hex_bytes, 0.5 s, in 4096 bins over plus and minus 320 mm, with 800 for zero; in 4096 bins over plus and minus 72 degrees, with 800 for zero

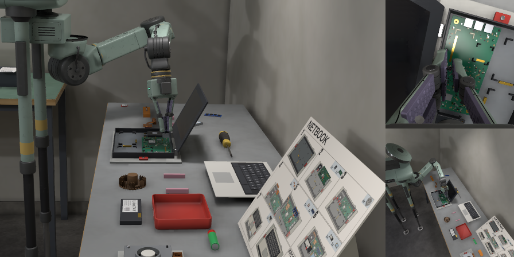R -66 506 1777, 12 96 -24, -94 3 -34, 7. Base. Camera 592, 1 28 96, 100 -4 0

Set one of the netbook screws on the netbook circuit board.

94A83E9198198257B2F1C800800800
